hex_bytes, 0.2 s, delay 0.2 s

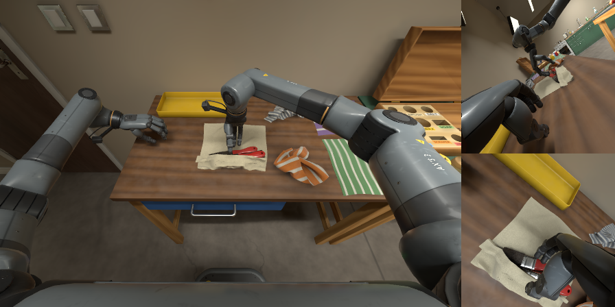R 0 499 426, -3 86 -50, 5 51 86, 50, tips 16 13 124, 27 80 125, 6 80 125, -16 80 121. L -286 512 477, 42 90 7, -89 43 -15, 35, tips 17 -21 123, 26 -72 125, 6 -73 125, -15 -73 121. Base. Head 0 52. Camera 1416, 0 79 62, 100 0 0

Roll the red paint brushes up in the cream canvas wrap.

7C580F7237858007E77AF800800800800800800800800800800800800800800800800800800A24800800800800800800800800800800800800800800800800800
